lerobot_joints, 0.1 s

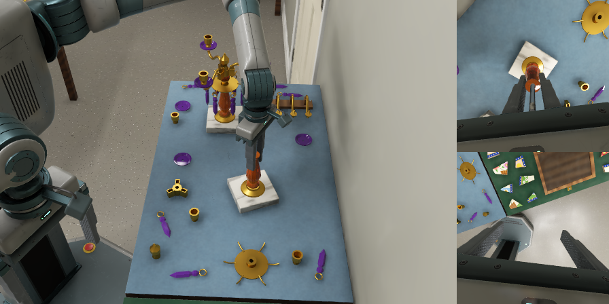R joints 110 47 -88 122 -70 97 -103, 478 -211 1179, 0 0 -100, 0 -100 0, 128. L joints 98 63 -122 114 83 -65 49, 512 393 890, 1 0 -100, -3 -100 0, 28. Torso joints 765. Base. Camera 893 -414 1821, -35 61 -71, 87 50 0
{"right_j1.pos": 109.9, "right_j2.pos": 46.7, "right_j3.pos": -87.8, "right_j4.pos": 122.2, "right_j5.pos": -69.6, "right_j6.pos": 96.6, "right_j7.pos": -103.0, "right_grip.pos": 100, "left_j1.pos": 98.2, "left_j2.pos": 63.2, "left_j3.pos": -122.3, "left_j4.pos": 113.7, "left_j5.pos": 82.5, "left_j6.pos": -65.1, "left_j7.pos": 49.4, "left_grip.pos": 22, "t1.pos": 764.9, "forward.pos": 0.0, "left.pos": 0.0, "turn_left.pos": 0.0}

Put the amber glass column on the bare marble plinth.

{"right_j1.pos": 109.7, "right_j2.pos": 46.8, "right_j3.pos": -87.9, "right_j4.pos": 122.4, "right_j5.pos": -69.8, "right_j6.pos": 96.5, "right_j7.pos": -103.0, "right_grip.pos": 100, "left_j1.pos": 97.4, "left_j2.pos": 62.9, "left_j3.pos": -122.8, "left_j4.pos": 113.2, "left_j5.pos": 81.9, "left_j6.pos": -64.0, "left_j7.pos": 49.5, "left_grip.pos": 16, "t1.pos": 767.2, "forward.pos": 0.0, "left.pos": 0.0, "turn_left.pos": 0.0}
